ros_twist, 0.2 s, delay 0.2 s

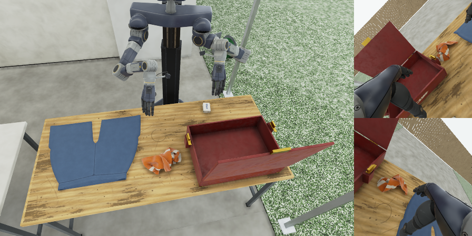R 586 -70 297, 0 0 -100, 100 0 0, 96, tips 15 -12 123, 21 106 124, 4 106 125, -13 107 122, -28 104 102. L 470 287 372, 0 0 -100, -100 0 0, 96, tips 15 12 123, 21 -106 124, 4 -106 125, -13 -107 122, -28 -104 102. Base. Camera 1395 84 1262, -60 0 -80, -4 100 3

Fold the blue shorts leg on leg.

right_twist: {linear: {x: 0.002, y: -0.003, z: -0.001}, angular: {x: 0.00, y: 0.00, z: 0.00}}
right_gripper: {position: 0.096}
right_thumb: {thumb_x: 0.000, thumb_y: 0.000, thumb_z: 0.000}
right_index: {index_x: 0.000, index_y: 0.000, index_z: 0.000}
right_middle: {middle_x: 0.000, middle_y: 0.000, middle_z: 0.000}
right_ring: {ring_x: 0.000, ring_y: 0.000, ring_z: 0.000}
right_little: {little_x: 0.000, little_y: 0.000, little_z: 0.000}
left_twist: {linear: {x: 0.003, y: -0.004, z: 0.000}, angular: {x: 0.00, y: 0.00, z: 0.00}}
left_gripper: {position: 0.096}
left_thumb: {thumb_x: 0.000, thumb_y: 0.000, thumb_z: 0.000}
left_index: {index_x: 0.000, index_y: 0.000, index_z: 0.000}
left_middle: {middle_x: 0.000, middle_y: 0.000, middle_z: 0.000}
left_ring: {ring_x: 0.000, ring_y: 0.000, ring_z: 0.000}
left_little: {little_x: 0.000, little_y: 0.000, little_z: 0.000}
cmd_vel: {linear: {x: 0.090, y: -0.145}, angular: {z: -0.03}}
